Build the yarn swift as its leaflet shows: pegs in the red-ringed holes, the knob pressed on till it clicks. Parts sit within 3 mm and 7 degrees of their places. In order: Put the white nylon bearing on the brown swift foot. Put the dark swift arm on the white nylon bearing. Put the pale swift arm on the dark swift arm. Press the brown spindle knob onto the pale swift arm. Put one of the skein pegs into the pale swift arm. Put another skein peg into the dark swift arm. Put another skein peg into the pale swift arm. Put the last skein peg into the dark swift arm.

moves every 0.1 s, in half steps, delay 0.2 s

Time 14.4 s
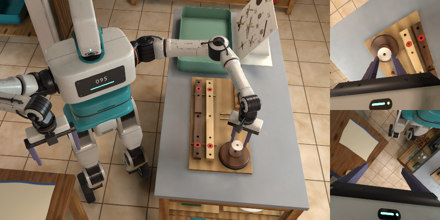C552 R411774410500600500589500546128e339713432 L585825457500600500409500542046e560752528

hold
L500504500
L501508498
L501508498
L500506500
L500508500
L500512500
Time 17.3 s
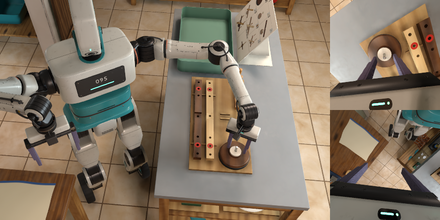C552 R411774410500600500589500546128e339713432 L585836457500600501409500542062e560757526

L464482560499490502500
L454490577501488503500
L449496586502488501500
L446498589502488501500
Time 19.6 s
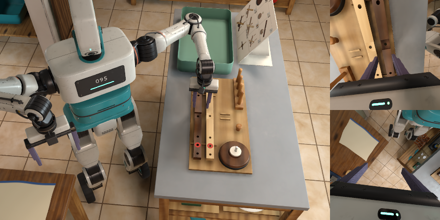C552 R411774410500600500589500546128e339713432 L549837517500600500401500510053e537771592

L484524490500496500500
L494526498500498500460
L496530499499500504460
L496534499500500506460
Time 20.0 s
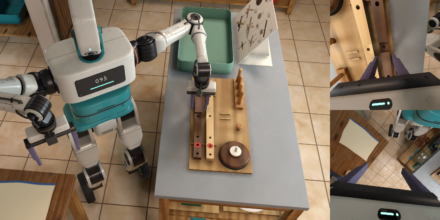C552 R410773410500600500589500546128e339713432 L547839516502600500400502507053e538770590

L494534500
L492534499502500513460
L497524501500500511466
hold
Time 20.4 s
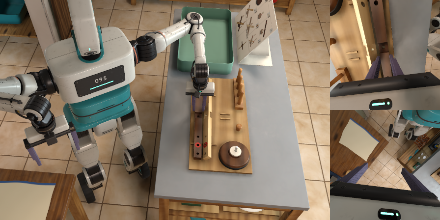C552 R410774410500600500589500546128e339713432 L546841516504600500400504507034e538770590

hold
hold
hold
L501506496
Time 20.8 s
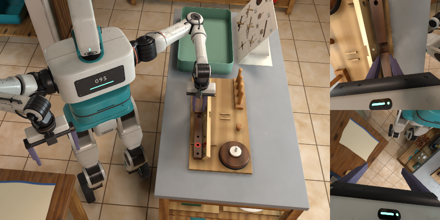C552 R410774410500600500589500546128e339713432 L546841516501600500400501507034e539770590

L506488489
L519468469499498502500e527498471
L535454449500496500500
L546458434500496500500
L554466425498496499500
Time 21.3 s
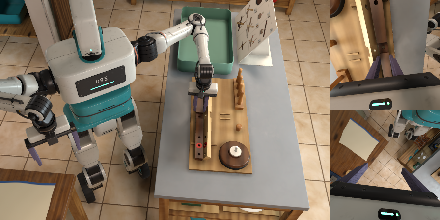C552 R411774410500600500589500546128e339714432 L548838512500600500400500507034e542770587

L554474424498496499500
L555478422
L555480422498498499500
L555478422498496499500
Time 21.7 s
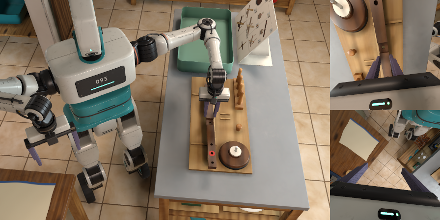C552 R411773410500600500589500546128e339714432 L559830497499600501400499503034e553763571

L554478424498496499500e521468422
L554480424e516470425
L554482425496498499500e511472421
L548488434498496499500e506482428
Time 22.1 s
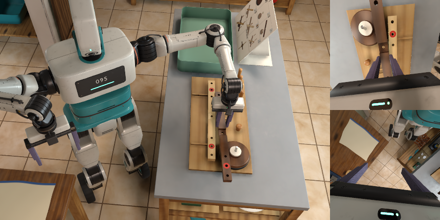C552 R411773410500600500589500546128e339713432 L571826480498600501400498501034e559757553

L539494450
L536500464
L524504481
L515502495
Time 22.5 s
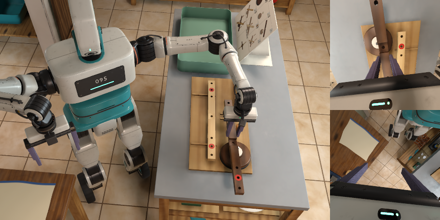C552 R411773410500600500589500546128e339713432 L580823465496600501400496501034e561753536

hold
hold
hold
hold
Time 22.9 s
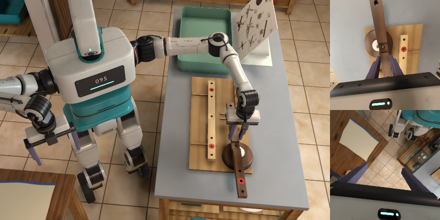C552 R411774410500600500589500546128e339713432 L581824463497600500400497501034e561753534

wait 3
L517484500498494493500
L523470500
L532480499498492493500
L526502498499496496500
L518506498499498496500
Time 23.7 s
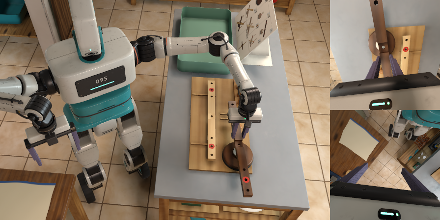C552 R411774410500600500589500546128e339713432 L585820462500600500400500497034e561752534

hold
hold
hold
hold
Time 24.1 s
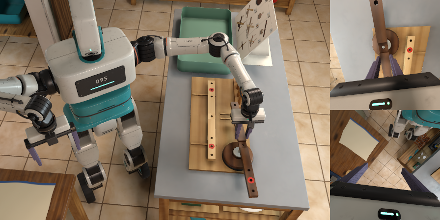C552 R411774410500600500589500546128e339713432 L588821462502600500400502496034e561752533

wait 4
L494504500499504502500
L490510499501506504500
L492510499
L498506499
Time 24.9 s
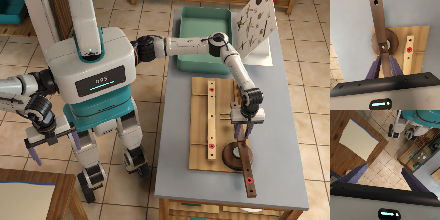C552 R411774410500600500589500546128e339713432 L587822462501600500400501498034e561752533

L500506500
L500510500
L500516500
L500520500
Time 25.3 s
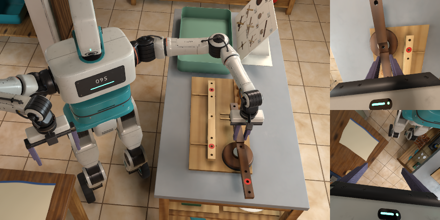C552 R411774410500600500589500546128e339713432 L587824462500600500400500499034e561753532

L500526500
L500530500
L500524500
L500512500
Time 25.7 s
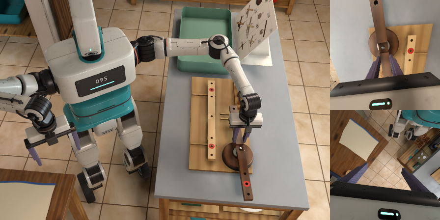C552 R411774410500600500589500546128e339713432 L587829462500600500400500499034e561754532

hold
L498502499
hold
hold
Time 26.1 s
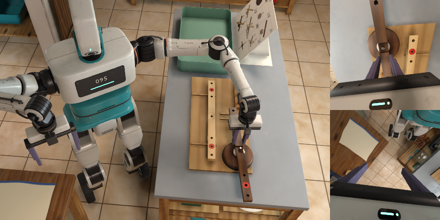C552 R411774410500600500589500546128e339713432 L587832462500600500400500499034e561755532

hold
L500502500499502502519
hold
hold
hold
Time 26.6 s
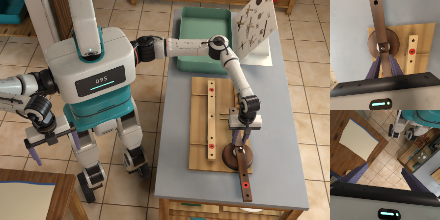C552 R411774410500600500589500546128e339713432 L587832462500600499400500499034e561755532

hold
hold
L499488502
L498470506
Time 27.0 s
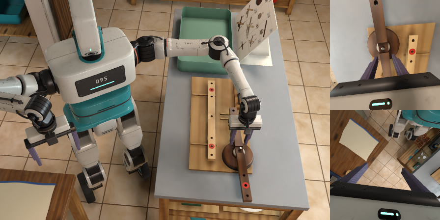C552 R411774410500600500589500546128e339713432 L587832462500600500400500499053e561755532

L487462525
L469470557500502500500
L459486581502504501500
L455502592502504501500
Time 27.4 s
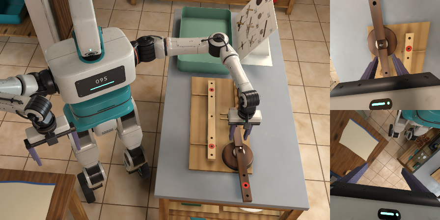C552 R411774410500600500589500546128e339713432 L584826466500600499400500500053e561754536

L453512594500504500500
L450516595501504503500
L449516597501504503500
L451516597502504501500e455536592
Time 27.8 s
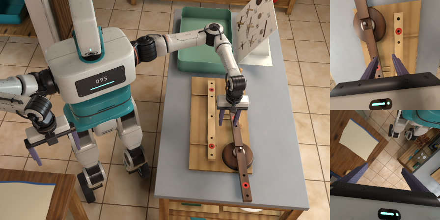C552 R411774410500600500589500546128e339713432 L574826486501600499400501503053e558758557

L453520592502504501500e449544586
L455526586501504503500e445540578
L464532566501504503500
L479538541
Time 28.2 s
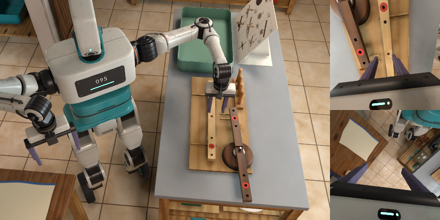C552 R411773410500600500589500546128e339713432 L564830506501600499400501506053e549767578

L492530518
L498516506
hold
hold
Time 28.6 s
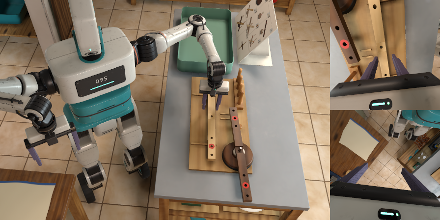C552 R411774410500600500589500546128e339713432 L560837514500600500400500507053e541770587

hold
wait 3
L509510499500502500500
L516522497
L511526498500502500500
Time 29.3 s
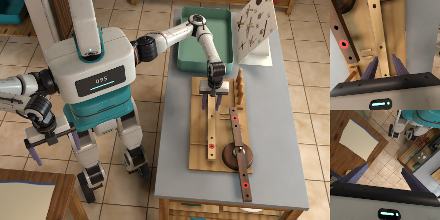C552 R411774410500600500589500546128e339713432 L560837514500600500400500507053e541770587

L503522499500502500460
L500518500500500500460
L500514500498500499460
hold
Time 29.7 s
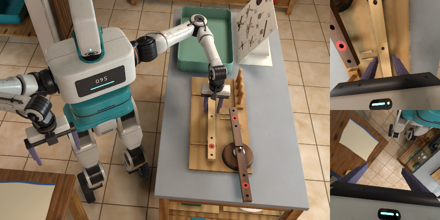C552 R411774410500600500589500546128e339713432 L562843514499600500400499509053e542769586

L500502500500500500462
hold
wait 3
L500482500500506500500
L500460500500514500500e497508501
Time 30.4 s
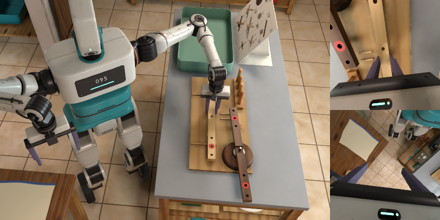C552 R411774410500600500589500546128e339713432 L562844514500600500400500509034e542769586

L500436500500522500500e497510501
L500422500500530500500e504502495
L501418498500534500500e506500494
L503420492500536500500
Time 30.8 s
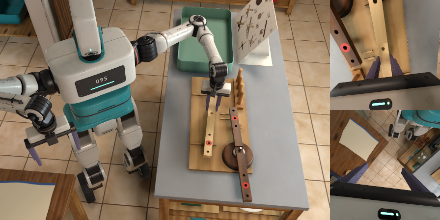C552 R411774410500600500589500546128e339713432 L562836514500600500402500519034e542770586

L513428475500534500500
L523446459502534501500
L533468442500534500500
L539490431498534499500
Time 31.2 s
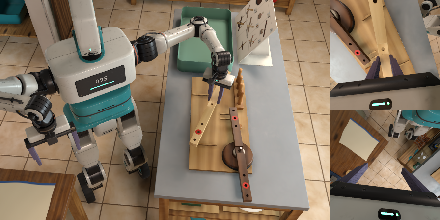C552 R411774410500600500589500546128e339713432 L563819512500600500410500544034e545769583

L540502429499534497500
L540504429499534497500
L542504428498534499500
L542504428498534499500
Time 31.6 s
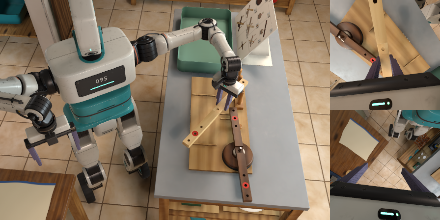C552 R411774410500600500589500546128e339713432 L571815498499600500426499567034e554761569

L540504429499534497500
L540504429499534497500
L541504430498534499500e510480427
L541504430498534499500e505476424
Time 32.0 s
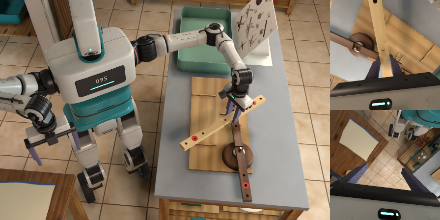C552 R411774410500600500589500546128e339713432 L580816482499600501446499584034e559756553

L542504428499534497500e502486422
L542504428499534497500e497494416
L539514431498534499500e494500415
L536522439499532497500e490506420
